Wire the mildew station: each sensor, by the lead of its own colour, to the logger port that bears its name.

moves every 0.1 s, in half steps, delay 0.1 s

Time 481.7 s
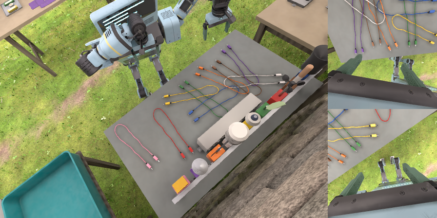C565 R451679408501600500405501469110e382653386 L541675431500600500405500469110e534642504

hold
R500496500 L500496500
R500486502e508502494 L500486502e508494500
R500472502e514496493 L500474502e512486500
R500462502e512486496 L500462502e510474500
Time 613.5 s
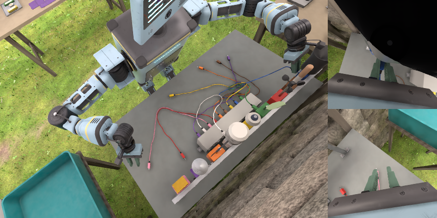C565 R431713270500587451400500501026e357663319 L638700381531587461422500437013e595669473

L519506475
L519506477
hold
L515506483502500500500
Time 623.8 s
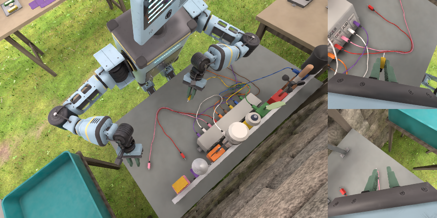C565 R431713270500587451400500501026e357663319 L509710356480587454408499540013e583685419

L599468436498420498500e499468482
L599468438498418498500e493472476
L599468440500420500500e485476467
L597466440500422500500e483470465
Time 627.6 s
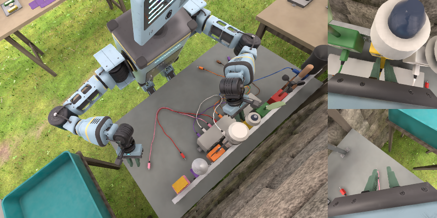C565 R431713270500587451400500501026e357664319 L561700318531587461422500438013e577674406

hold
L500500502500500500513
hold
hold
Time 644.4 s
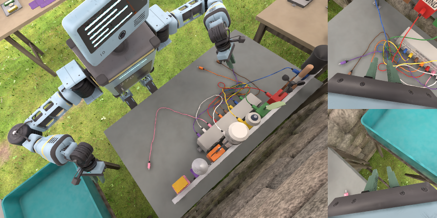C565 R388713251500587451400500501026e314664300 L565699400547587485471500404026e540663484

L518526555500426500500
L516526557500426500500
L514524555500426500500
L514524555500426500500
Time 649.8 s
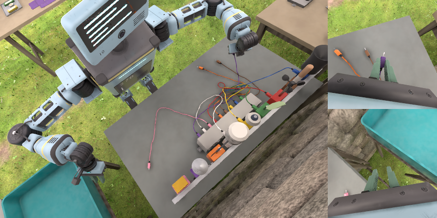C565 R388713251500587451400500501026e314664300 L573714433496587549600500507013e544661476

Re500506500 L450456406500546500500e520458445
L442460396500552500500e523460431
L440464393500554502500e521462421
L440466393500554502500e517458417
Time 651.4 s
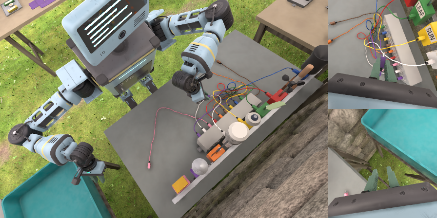C565 R388713251500587451400500501026e314664300 L520691342549587503505501400013e534629401

L431498385498556500500e455504430
L429502385498556500500
L429502385498558500500
L429504385500558500500
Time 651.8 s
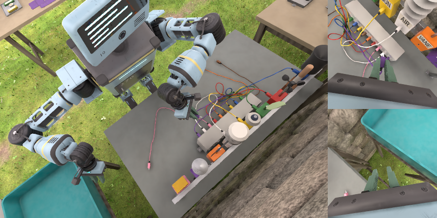C565 R388713251500587451400500501026e314664300 L505690317546587482463501407013e524631386

L431504385500556502500
L433506385498554502500
L456520392498546500500
L494540404498530500500
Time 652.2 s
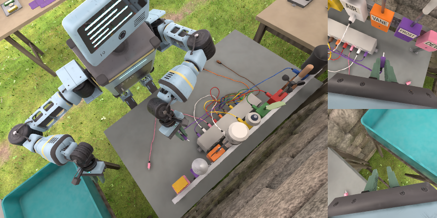C565 R388713251500587451400500501026e314664300 L490692293535587465429500430013e514639374

L523544421498514500500e473542469
L534532441e479530481
L527514465
L515506487
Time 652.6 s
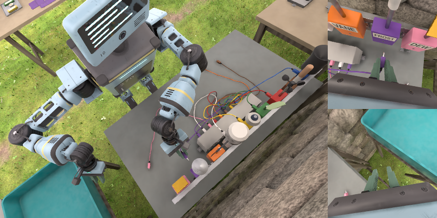C565 R388713251500587451400500501026e314664300 L494700277531587462422500437013e508646368

hold
hold
hold
hold
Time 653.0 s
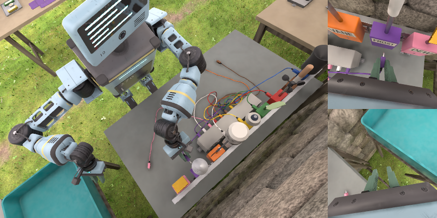C565 R388713251500587451400500501026e314664300 L495700276531587461422500437013e509646368

L512500500
L524502499
L522502495
L512502491
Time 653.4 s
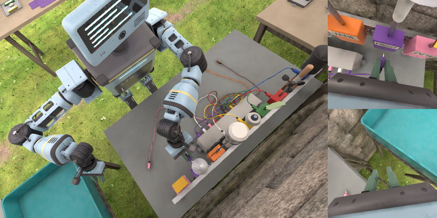C565 R388713251500587451400500501026e314664300 L499700276531587461422500437013e510647369

L506500488
L506502488
L508502488
L510502488
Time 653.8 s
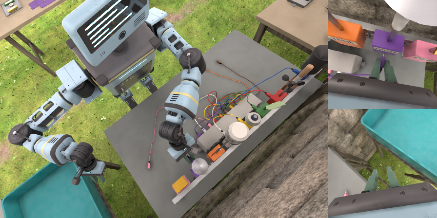C565 R388713251500587451400500501026e314664300 L500700273531587461422500437013e508648367

L510502492
hold
hold
hold
L513504487
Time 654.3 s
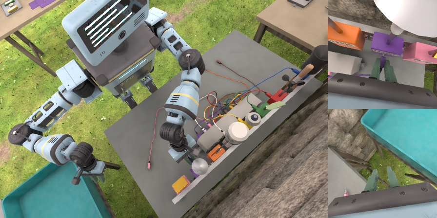C565 R388713251500587451400500501026e314664300 L500700273531587461422500437013e508649367

L521506477
L519506479
L515506485
hold
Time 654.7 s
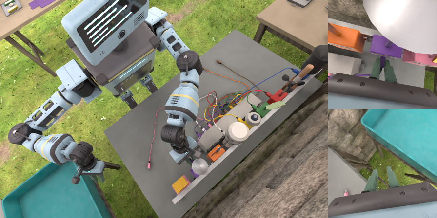C565 R387712252500587450400500501026e314664300 L502700271531587462422500437013e505650366

hold
hold
L506502494
L500498500
L498498502
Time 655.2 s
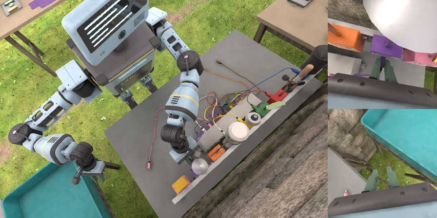C565 R388713251500587451400500501026e314664300 L502700271531587462422500437013e506650366

hold
hold
hold
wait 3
R518508505 L498498502500500500513
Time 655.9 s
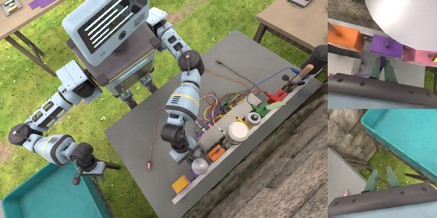C565 R388713251500587451400500501026e314664300 L502700271531587461422500437013e507649366

R540516510e531498471 L496494504
R561524515 L489476516
R573524517498498500500 L485456529500504500500e523460523
R563526517 L490454554500520500500e556456546
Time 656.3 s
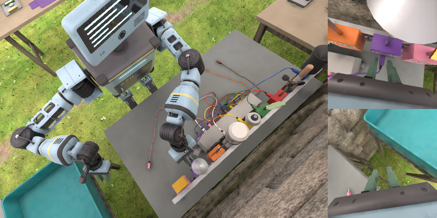C565 R395716253500587451400500501026e320664295 L500698273531587461422500437026e508648367

R548518512 L497462578500536500500e587462574
R528510507 L510482596500552500500e606478596
R512504504 L524506607502564502500
L529520611502572502500
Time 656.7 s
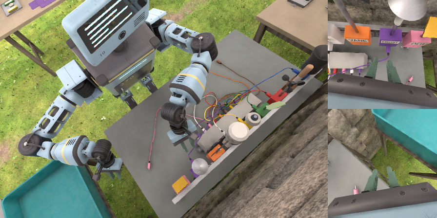C565 R406720255500587450400500500026e330666288 L500691291518586453407500464026e530641388

L531524613502574500500
L531524615502574500500e575540627
L531524615502576502500e559542627
L531522615502576502500e543542620
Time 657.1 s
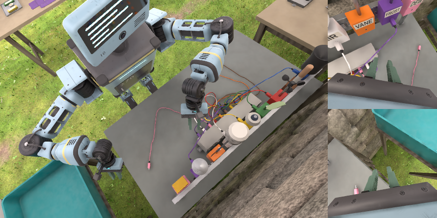C565 R406720255500587450400500500026e330666288 L507695315492587451401500517026e548649415

L531524619502574500500e531544617
L531522619500574500500e520542609
L533522621502576502500e510534598
L535524622502576502500e503528584
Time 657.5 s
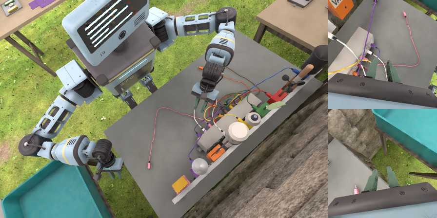C565 R406720255500587450400500500026e330666288 L514699337470587460420501561026e552655433

L537522622502574500500e497522574
L537522624502574500500e495522570
L537522626502576502500e492514560
L539524626502576502500
